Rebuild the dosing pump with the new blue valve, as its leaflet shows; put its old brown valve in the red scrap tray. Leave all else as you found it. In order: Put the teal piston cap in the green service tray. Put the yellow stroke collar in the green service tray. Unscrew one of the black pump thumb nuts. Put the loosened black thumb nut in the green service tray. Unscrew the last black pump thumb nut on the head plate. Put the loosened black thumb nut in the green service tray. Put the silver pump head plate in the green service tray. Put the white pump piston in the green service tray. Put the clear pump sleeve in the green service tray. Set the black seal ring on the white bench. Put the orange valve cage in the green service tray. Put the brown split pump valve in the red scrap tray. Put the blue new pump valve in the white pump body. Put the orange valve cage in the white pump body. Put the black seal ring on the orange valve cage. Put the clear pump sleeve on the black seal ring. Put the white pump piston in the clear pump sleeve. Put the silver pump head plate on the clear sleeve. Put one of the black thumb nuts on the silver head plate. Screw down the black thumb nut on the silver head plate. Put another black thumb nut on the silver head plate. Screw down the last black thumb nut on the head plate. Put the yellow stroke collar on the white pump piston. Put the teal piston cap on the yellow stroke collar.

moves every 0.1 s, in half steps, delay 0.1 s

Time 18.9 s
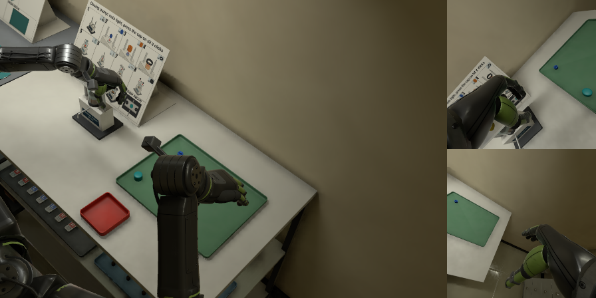C547 R518697391501600500576500565096t515488623i521606624m504606625r487607622l472604602e502701321 L441750527500600500421500439036t515479624i524428625m507427625r490460566l479461560e344716511

L443450578500484500500
L443454578500482500500e478480498
L447462574500484500500e481482496
L461488552500486500500
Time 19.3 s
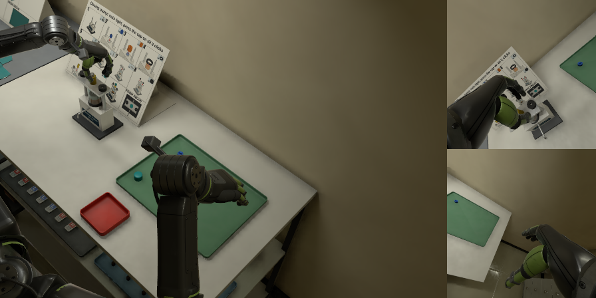C547 R518697391501600500576500565096t515488623i521606624m504606625r487607622l472604602e502701321 L429739545501600500430500429036t515479624i524428625m507427625r490460566l479461560e338712510

L478514526500488500500
L493516509
L498506502
hold
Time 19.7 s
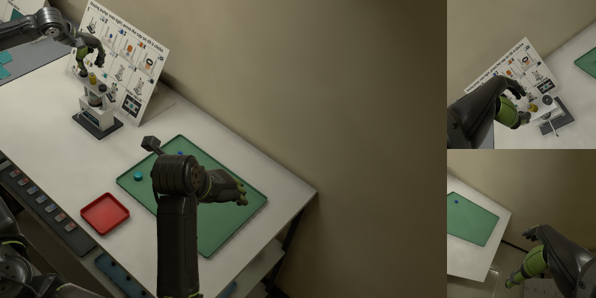C547 R518697391501600500576500565096t515488623i521606624m504606625r487607622l472604602e502701321 L425741550501600500434500425036t515479624i524428625m507427625r490460566l479461560e337713509

hold
hold
L498510498t500499500i500501500m499501500
L498526498t501494499i500503499m499503499r500500499l500499499
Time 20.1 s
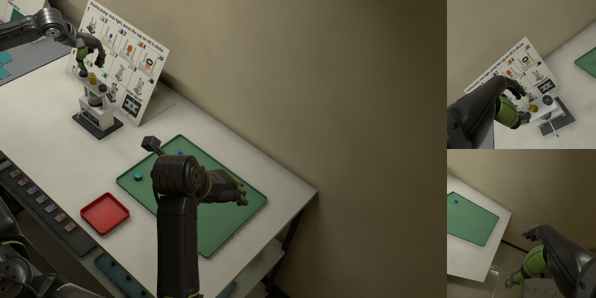C547 R518697391501600500576500565096t515488623i521606624m504606625r487607622l472604602e502701321 L425742550501600500434500425036t515479624i524428625m507428625r490460566l479461560e337713509

L498538498t500499500i500501500m500501500r499500500
L498542500t501494499i500503499m500503499r500500499l500500499
L498536500t500500501i500499500m500500501r500500501l500501500
L500524498t500494500i500502500m500503500r500500499l500500499
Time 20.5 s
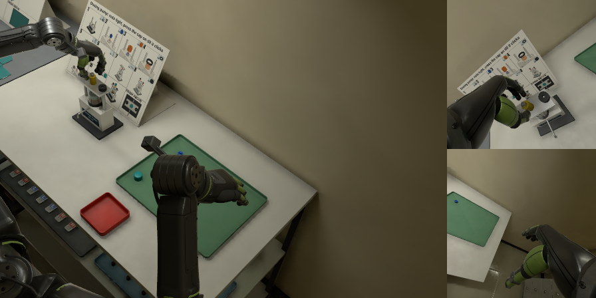C547 R518697391501600500576500565096t515488623i521606624m504606625r487607622l472604602e502701321 L425751551500600500434500425029t515474624i524431624m506430625r490460565l479461559e335716509

L500510496t500501501i500501501m500501501r500500501l500500501
Lt500497499m500502499r500499500l501500500
Lt500503500m500499500r500500501l500500501
Lm500499500
Lt500498501i500505500m500504501
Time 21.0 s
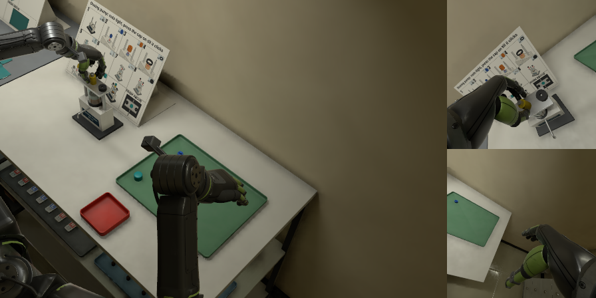C547 R518697391501600500576500565096t515488623i521606624m504606625r487607622l472604602e502701321 L425752550501600500434500425028t515474624i524432625m506431625r490460566l478461560e335716509

hold
L500500500t500496500i500506500m500505500
Lt500495500i500506500m500506500l501500500
L498498498i500506500m500506500
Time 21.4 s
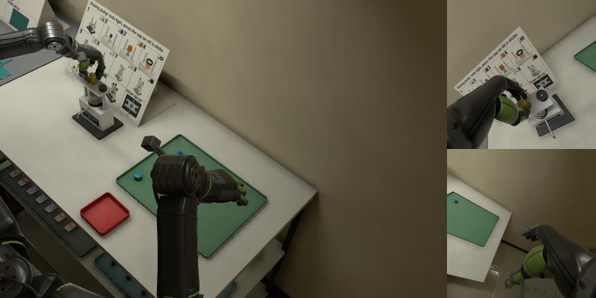C547 R518697391501600500576500565096t515488623i521606624m504606625r487607622l472604602e502701321 L425753551501600500434500425019t515471624i524437626m506436626r490460566l478461560e335716509

Lt500501500i500506500m500506500
Li500501499
Lt500493498i499503499m500502499r500500499
Lt501486497i499503499m500502498r500500497l500500498
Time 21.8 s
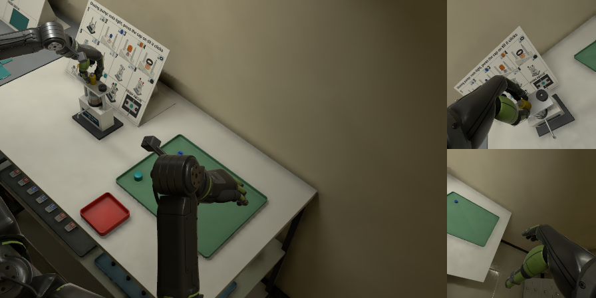C547 R518697391501600500576500565096t515488623i521606624m504606625r487607622l472604602e502701321 L425753551501600500434500425015t515472625i524441625m506442626r490460566l479461560e335716509

Lt501484496i499505499m500503498
Li499507497m500505497r500500497l501500497
Lt501490497i499507497r500500497
Lt501492498i499506498m500505498r500500497l501499497
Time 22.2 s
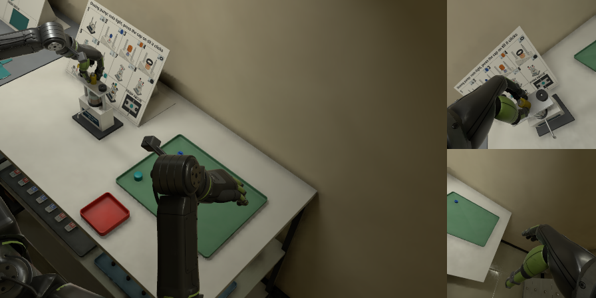C547 R518697391501600500576500565096t515488623i521606624m504606625r487607622l472604602e502701321 L425753551501600500434500425013t515468624i524440626m506440625r490460563l479461557e335716509

L500496498t501491498m500504499r500500497
L500480498r500500497l500500498
L500462498r500499497l500500498
L498450498
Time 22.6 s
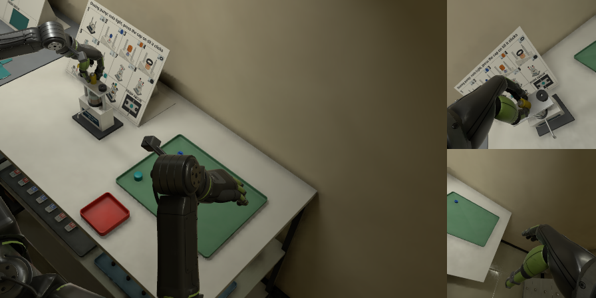C547 R518697391501600500576500565096t515488623i521606624m504606625r487607622l472604602e502701321 L425750551501600500434500425014t515469625i524440626m507440626r490460559l479460554e336715509

L498444496
L503436492502504502500r500499499l500499499
L510438483500508502500
Re500500502 L530468457500514500500e519486504
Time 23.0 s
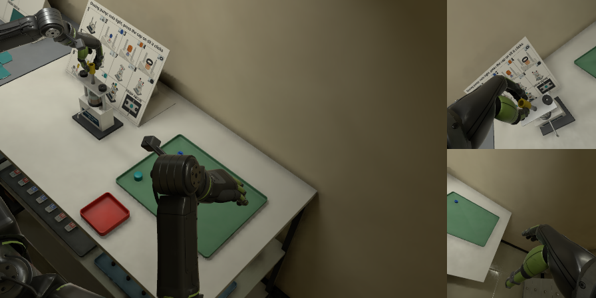C547 R518697391501600500576500565096t515488623i521606624m504606625r487607622l472604602e502701321 L425738550500600500433500426014t515469625i524440626m507440626r490459558l479459552e339712510

L547504429500518500500m499504498r499499499l500499499
L554526418500518500500
L556536418500516500500
L556542420500516500500
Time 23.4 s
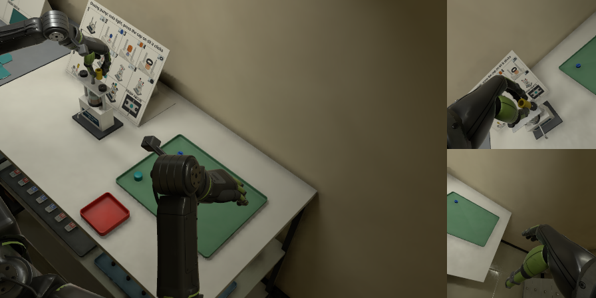C547 R518697391501600500576500565096t515488623i521606624m504606625r487607622l472604602e502701321 L436739535500600500424500435013t515469625i524440626m506441625r490458557l478458551e344713511

L555544422500516500500
L553546422500516500500e541514504
L553548422500516500500e542516502
R498498498e500498500 L553548424500516498500e546520501
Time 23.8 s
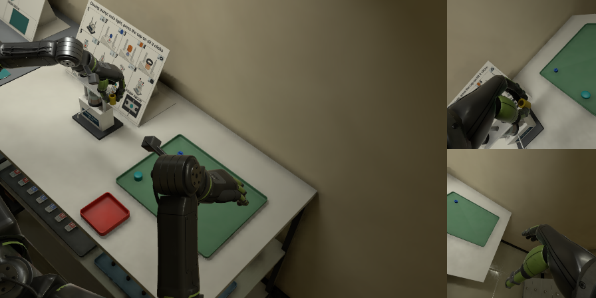C547 R518697391501600500576500565096t515488623i521606624m504606625r487607622l472604602e502700320 L448750518499600501417500445013t515469625i524440626m506441625r490458557l478458551e353717512

Re502504504 L551552427500516498500e548522501
L549556429500516500500
L549552429500516500500
L547558429498516500500
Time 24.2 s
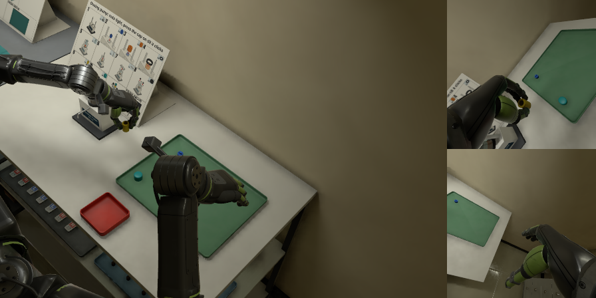C547 R518697390501600500576500565096t515488623i521606624m504606625r487607622l472604602e502701321 L460761501500600501411500455013t515469625i524440626m506441625r490458557l478458551e365722511

L547560431498516498500
L548562433500516498500
L546564433500516500500
L540570440500516500500t502489497i498506498r500499499e548534479
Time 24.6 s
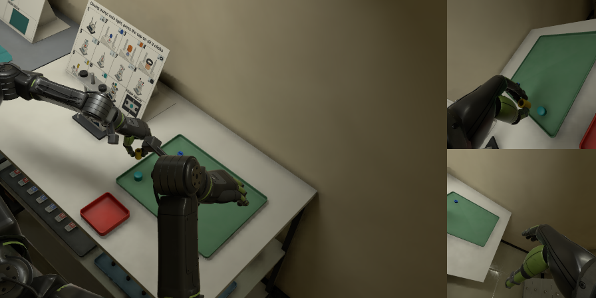C547 R518697390501600500576500565096t515488623i521606624m504606625r487607622l472604602e502701321 L472777484500600500405500468013t515469625i524440626m506441625r490458557l478458551e377731507

L533576448500514498500t502490497e540534478
L519572470500510498500t502489497i499507498
L505562489500506500500t501488496m500505498
L498544500t501487496
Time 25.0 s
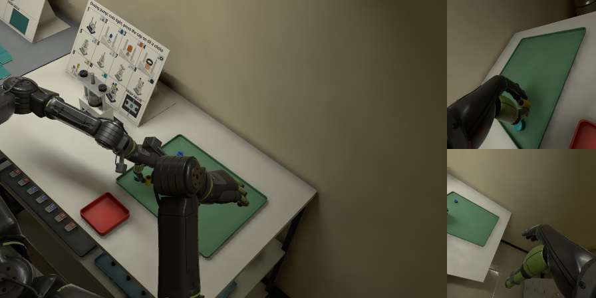C547 R518697390501600500576500565096t515488623i521606624m504606625r487607622l472604602e502701321 L477792477499600500403499476013t516469625i524440626m506441625r490457556l478458551e383738503

L496526502i498508497
L496510500500500498500t501489497i498507497m500504498
Lt501491498i498506498m500503499
hold
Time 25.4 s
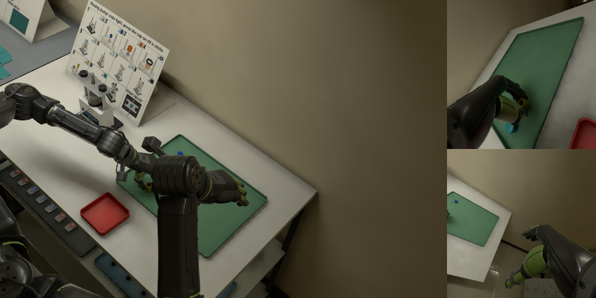C547 R518697390501600500576500565096t515488623i521606624m504606625r487607622l472604602e502701321 L477797477500600500403500476013t515469624i524440625m506441625r490457556l478458551e382740503

hold
hold
L498500502
L498500504
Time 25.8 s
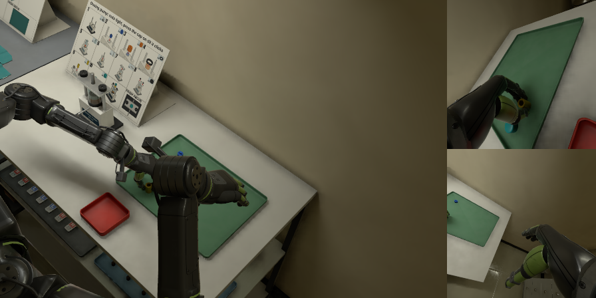C547 R518697390501600500576500565096t515488623i521606624m504606625r487607622l472604602e502701321 L477797477500600500403500476014t515469625i524440626m506441625r490457556l478458551e382740503

hold
Lt501489497i499507498m500504498
hold
L496500500
hold
Lt501491497i499506498m500503499
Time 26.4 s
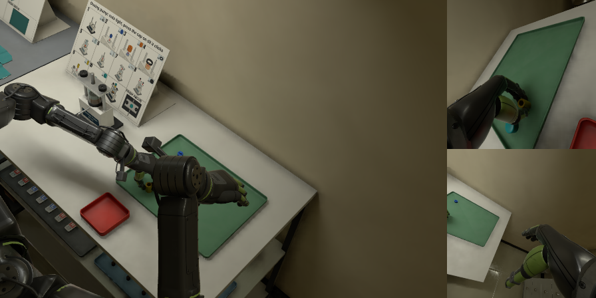C547 R518697390501600500576500565096t515488623i521606624m504606625r487607622l472604602e502701321 L477797477500600500403500476013t515469624i524440626m506441625r490457556l478458551e382740503

L498502500t501489497
L498504500t501488497i499507498m500504499
Lt501487497i499507498
L496504500m500505498
hold
Lt501487496
hold
Lt501490497i499506498m499503498
L498502500t500497499i500502499m500501499
L498500500t500501500i500499500m500499500
L498498500t500503500i500497500m501497500
Lt500505500i500495500m500495500
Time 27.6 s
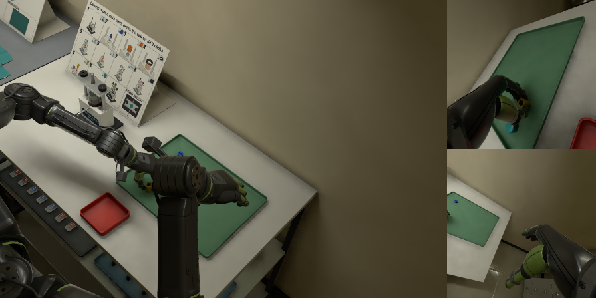C547 R518697390501600500576500565096t515488623i521606624m504606625r487607622l472604602e502701321 L477797477500600500403500476016t515470625i525439626m507440625r490457556l478458551e382740503

L498496498t500508500i500490500m500490500r500502504l501502502
L496490498t500505500i499492500m500492500r500501504l500501503
L498472500t500502500i499496500m500496500r500502507l501502506
L496452502t500499500
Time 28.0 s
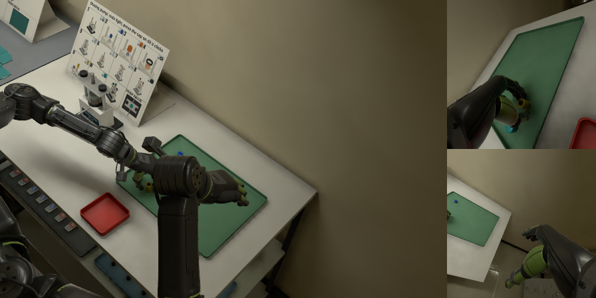C547 R518697390501600500576500565096t515488623i521606624m504606625r487607622l472604602e502701321 L477796477500600500403500476032t515477624i524430626m507431625r490459559l478460554e382739503

L489430511500506500500r500500504l500500503
L480414526502514500500r500500502l500500502e474448525
L468414545500516500500r500500502l500500502e460446526
L456422561500516500500e440450526
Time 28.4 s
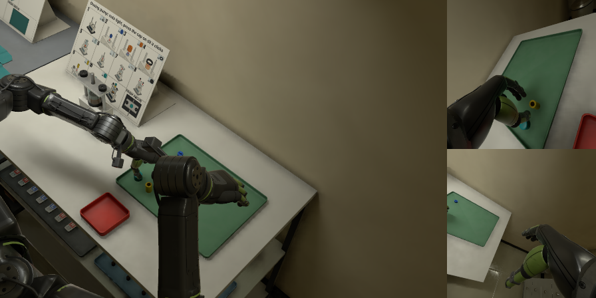C547 R518697390501600500576500565096t515488623i521606624m504606625r487607622l472604602e502701321 L474780481500600501401500483030t515476625i524431626m507431625r490459564l478460558e376729508

L451428569500518500500r500500501
L449430571498518500500
L449432573498516500500
L449434575500516500500
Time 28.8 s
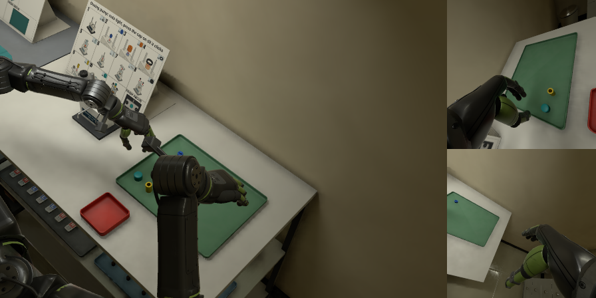C547 R518697390501600500576500565096t515488623i521606624m504606625r487607622l472604602e502701321 L464765497500600500400500495030t515476625i524431626m507431625r490459566l478461559e362721511

L447438578500518500500
L445440578500518500500
L443444578500518500500
L444446580500518500500
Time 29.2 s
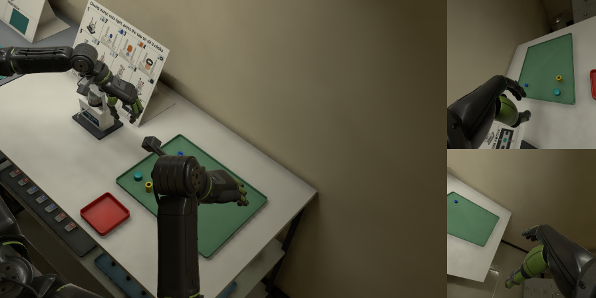C547 R518697390501600500576500565096t515488623i521606624m504606625r487607622l472604602e502701321 L453752514501600500400500508030t515476625i524431626m507431625r490459566l478461559e353717512

L444448582500516502500
L444452582500516502500e494478501
L444456582500518500500
L447466578502518500500
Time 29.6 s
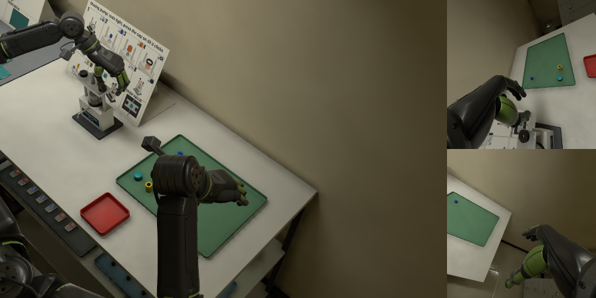C547 R518697391501600500576500565096t515488623i521606624m504606625r487607622l472604602e502701321 L441741533500600500402500521030t515476625i524431626m507431625r490459566l478461559e351713512

L463492552502514500500
L478516526500510500500
L491518511500506502500
hold
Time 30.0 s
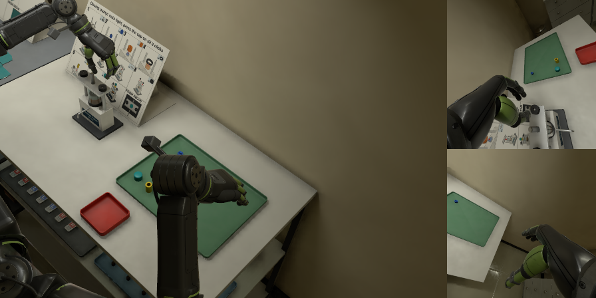C547 R518697391501600500576500565096t515488623i521606624m504606625r487607622l472604602e502701321 L434741543500600500405500530030t515476625i524431626m507431625r490459566l478461559e352713512

hold
hold
L498498498
hold
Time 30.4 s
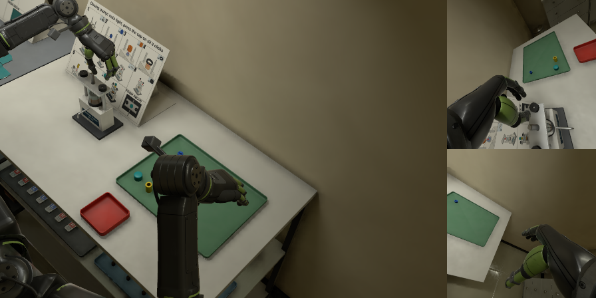C547 R518697391501600500576500565096t515488623i521606624m504606625r487607622l472604602e502701321 L434741543500600500405500530030t515476625i524431626m507431625r490459566l478461559e353713512

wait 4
L500498496
hold
hold
hold
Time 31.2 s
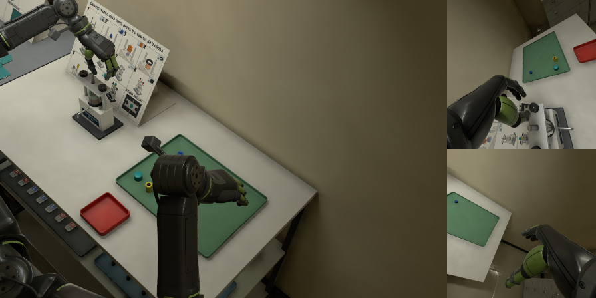C547 R518697391501600500576500565096t515488623i521606624m504606625r487607622l472604602e502701321 L434741543500600500405500530030t515476625i524431626m507431625r490459566l478461559e353713512

L497518494
L497538492
L498554496
L498556498
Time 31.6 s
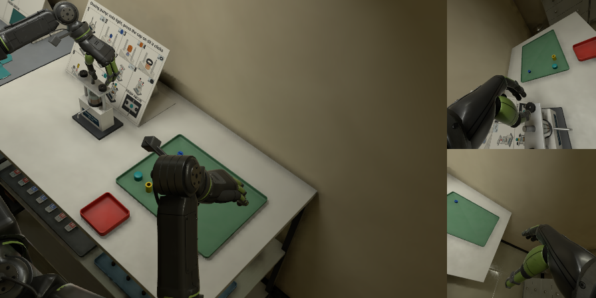C547 R518697391501600500576500565096t515488623i521606624m504606625r487607622l472604602e502701321 L434749542500600500405500531030t515476625i524431626m507431625r490459566l478461559e351717512

L498544498
L498524498
L500510498
hold
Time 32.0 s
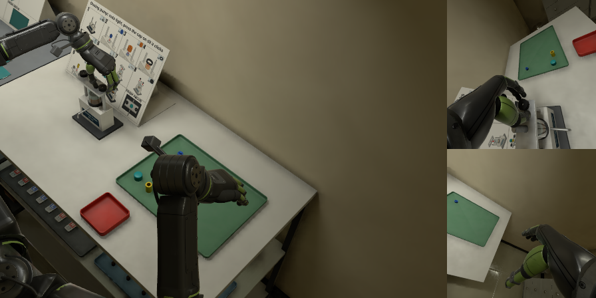C547 R518697390501600500576500565096t515488623i521606624m504606625r487607622l472604602e502701321 L434755542500600500405500530030t515476624i524431626m507431625r490459566l478461559e350719511

hold
hold
L496498500t500499500
L494490501e496490500
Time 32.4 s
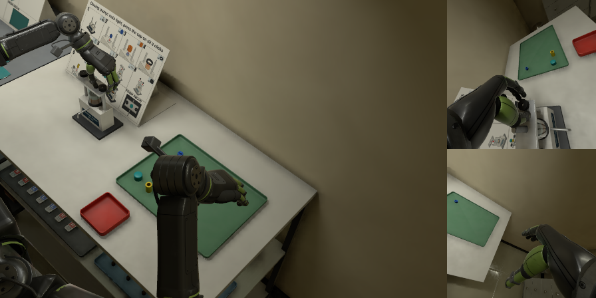C547 R518697391501600500576500565096t515488623i521606624m504606625r487607622l472604602e502701321 L434755542499600500405499530030t515476624i524431626m507431625r490459566l478461559e350719511

L496488500
hold
hold
hold
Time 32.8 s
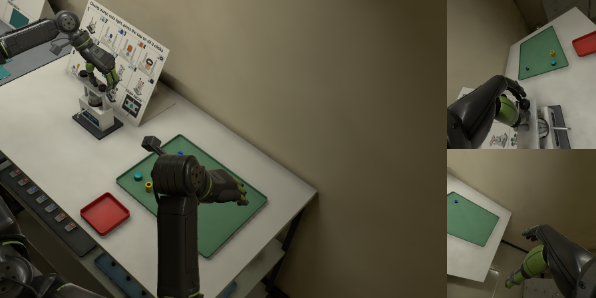C547 R518697391501600500576500565096t515488623i521606624m504606625r487607622l472604602e502701321 L433754542500600500405500530030t515475624i524431626m507431625r490459566l478461559e350718511

Lt500495500i500506500m500504500
hold
Lt500495500i500506500m500504500
Lt500496500i500501500
